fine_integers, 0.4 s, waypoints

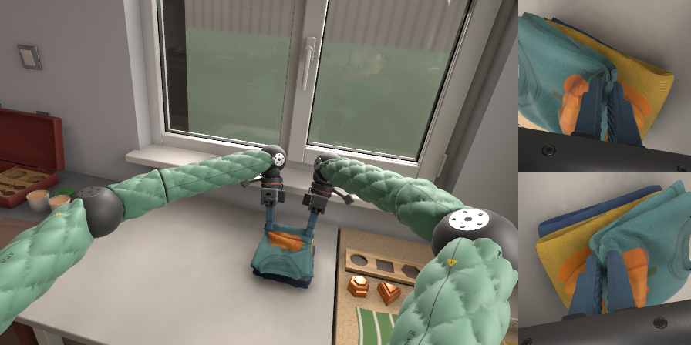R 901 -266 95, -38 13 -91, -92 2 39, 7. L 902 -145 92, -38 -11 -92, 92 -2 -38, 7. Base. Camera 104 -228 686, 88 14 -46, 20 -98 7
90140,-26649,9530,19955,-21001,-5414,716,90153,-14469,9210,-20515,-20464,5282,743,0,0,0

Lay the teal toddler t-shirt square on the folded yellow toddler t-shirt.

91531,-26673,8171,20106,-21237,-5150,673,91493,-14415,7896,-20638,-20594,5022,715,0,3,-2
